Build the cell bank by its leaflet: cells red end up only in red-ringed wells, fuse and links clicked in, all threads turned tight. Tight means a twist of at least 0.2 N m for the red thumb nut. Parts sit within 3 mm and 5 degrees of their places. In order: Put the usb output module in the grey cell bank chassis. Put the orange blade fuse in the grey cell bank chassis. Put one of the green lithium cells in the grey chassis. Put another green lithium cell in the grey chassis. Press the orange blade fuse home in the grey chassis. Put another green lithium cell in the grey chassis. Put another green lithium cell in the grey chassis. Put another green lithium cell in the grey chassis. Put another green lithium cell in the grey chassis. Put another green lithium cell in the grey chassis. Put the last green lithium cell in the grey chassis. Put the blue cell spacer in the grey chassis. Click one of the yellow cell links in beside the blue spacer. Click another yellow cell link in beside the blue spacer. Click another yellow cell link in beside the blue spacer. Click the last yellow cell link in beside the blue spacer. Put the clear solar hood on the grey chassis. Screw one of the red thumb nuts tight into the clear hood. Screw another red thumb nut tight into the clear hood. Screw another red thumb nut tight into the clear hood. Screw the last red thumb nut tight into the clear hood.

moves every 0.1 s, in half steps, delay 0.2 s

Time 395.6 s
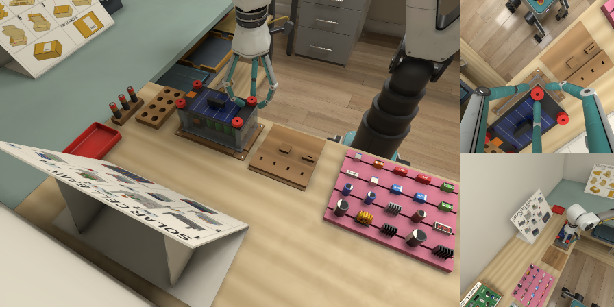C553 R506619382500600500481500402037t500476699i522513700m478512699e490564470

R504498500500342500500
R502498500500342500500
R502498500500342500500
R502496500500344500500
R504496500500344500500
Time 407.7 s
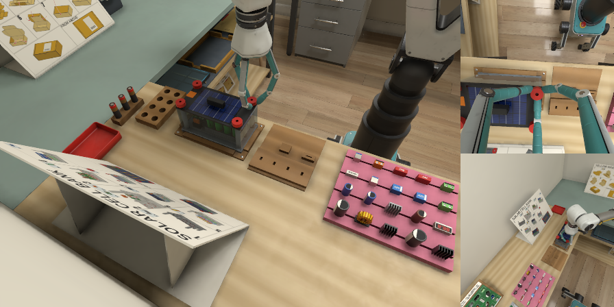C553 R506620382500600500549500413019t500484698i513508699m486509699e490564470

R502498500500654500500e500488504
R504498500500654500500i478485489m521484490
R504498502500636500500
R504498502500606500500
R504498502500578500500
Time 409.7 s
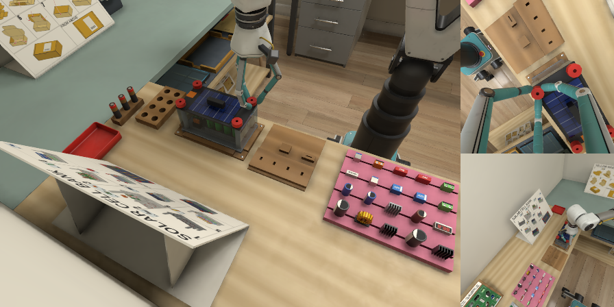C553 R505620382500600500400500504019t500484698i516506699m489509698e490563470

R502498498500504500500
R504498500500516500500t501516495i471494489m516481491
R504498500500532500500
R504498500500542500500
R502498498500548500500
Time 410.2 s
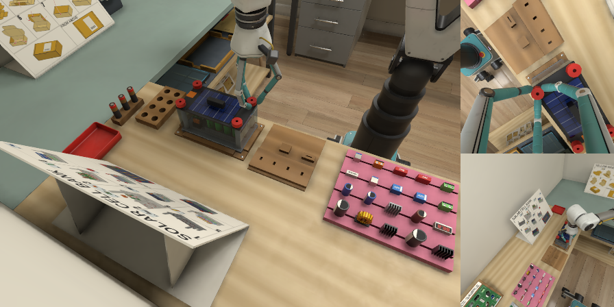C553 R505620382500600500400500506019t500484698i515506699m488508698e490563470

R502498498500550500500t501516495i470495489m515481491
R502498500500552500500
R502498500500552500500t501516495i470496489m516479491
R504498502500548500500t501515495i471497489m518478490
R504498502500536500500t501515495i470498489
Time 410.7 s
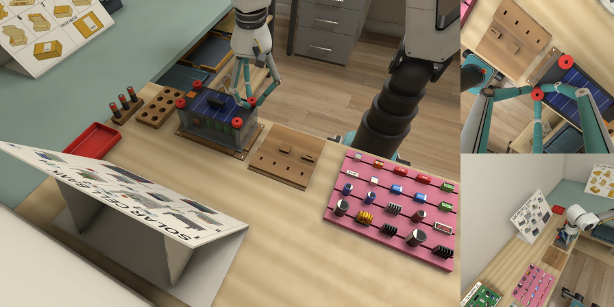C553 R505620381500600500407500537019t500484698i514505698m487509698e490563470

Rt501515495i470499489m517477490
Rt501515495i469500489m516476490
hold
Rt501515495i469501489m515475490
hold
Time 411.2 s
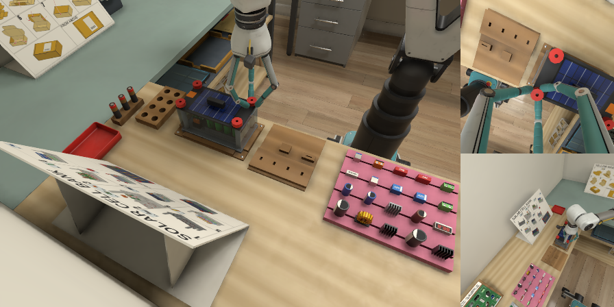C553 R505620381500600500417501556018t500485698i514504698m487510698e490563470

Rt501508498i486498496m509489496
Rt500501500i500499500m501500500
Rt500499500i501501500m499500500
Rt500498500i500502500m498500500
Rt500498500i500502500m497500500
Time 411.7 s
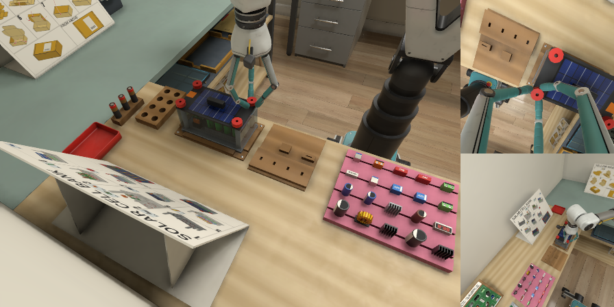C553 R506620381501600500418501557021t500484699i516503699m487512698e490563471

Rt500498500i501503500m497501500
Rt500491500i508509500m492503500
Rt500485501i514515501m487506501
Rt500485501i518516501m487506501
Ri516513501m491504501
Ri512509500
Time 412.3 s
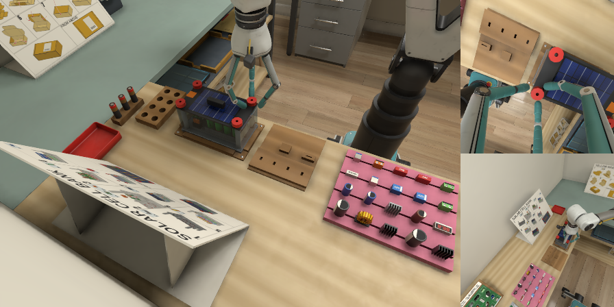C553 R506620382500600500418501557040t500473699i523512698m478514699e490563471

Rm498500500
R502492500t500499500i503502501
R504480500i499500501
R504456502i496497501
R508424503i493494500
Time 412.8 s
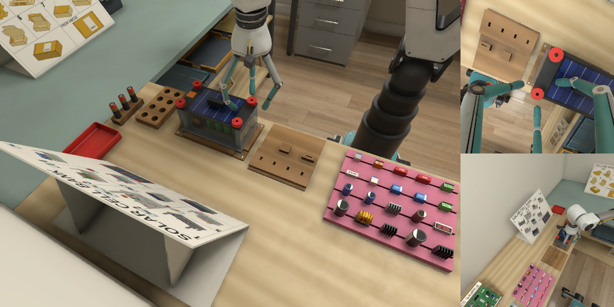C553 R506620382500600500418501557066t500464700i539525699m469518700e490563471

R515396510i494494500
R526374517
R532378522502500500500
R530400522e493482479
R526424519i499500500e497468494
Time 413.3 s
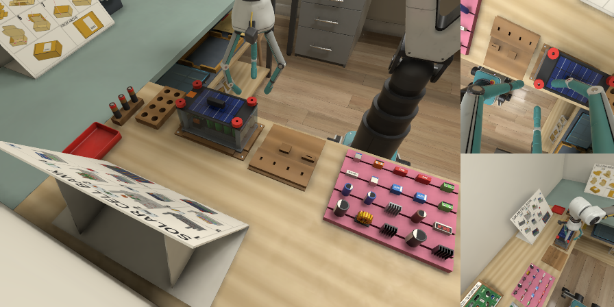C553 R507605383500600499418501557061t500464700i533519700m469518700e489563467

R518450514e501466506
hold
hold
R504494500
hold
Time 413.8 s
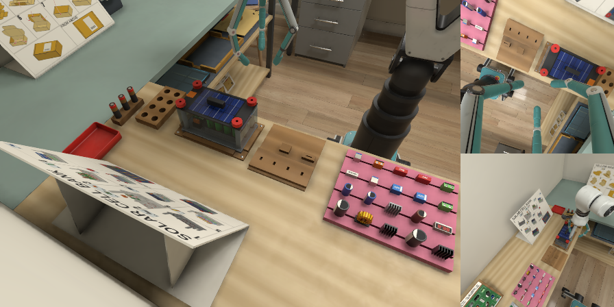C553 R511590386500600500418500557060t500464700i532518700m469518700e488559464

R504496500
hold
hold
hold
hold
